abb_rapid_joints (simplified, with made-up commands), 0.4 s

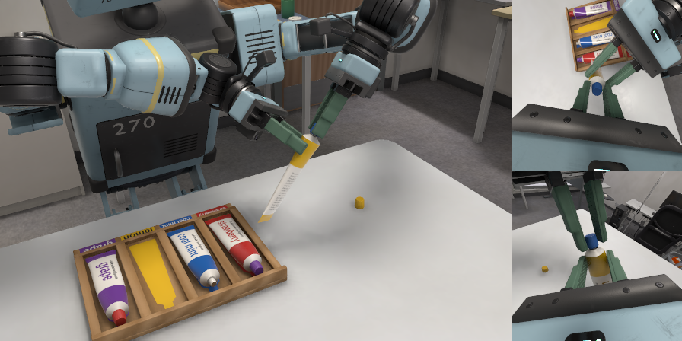R joints 141 1 -101 109 -143 73 -110, 514 148 178, 84 40 -37, 54 -69 48, 36. L joints -47 131 98 93 125 -82 -68, 520 173 209, -1 -57 -82, -90 37 -25, 24. Torso joints 383. Base. Camera 1117 -204 553, -78 35 -51, 43 90 -5
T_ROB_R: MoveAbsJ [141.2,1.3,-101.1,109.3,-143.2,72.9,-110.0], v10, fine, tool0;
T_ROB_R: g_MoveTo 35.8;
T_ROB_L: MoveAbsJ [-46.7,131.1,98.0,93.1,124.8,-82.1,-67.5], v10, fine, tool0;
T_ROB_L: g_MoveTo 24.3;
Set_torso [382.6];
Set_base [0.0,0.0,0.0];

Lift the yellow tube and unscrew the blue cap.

T_ROB_R: MoveAbsJ [141.2,1.3,-101.1,109.4,-143.2,73.0,-110.0], v10, fine, tool0;
T_ROB_R: g_MoveTo 29.7;
T_ROB_L: MoveAbsJ [-45.0,130.9,95.5,93.1,125.9,-81.1,-51.1], v30, fine, tool0;
T_ROB_L: g_MoveTo 6.9;
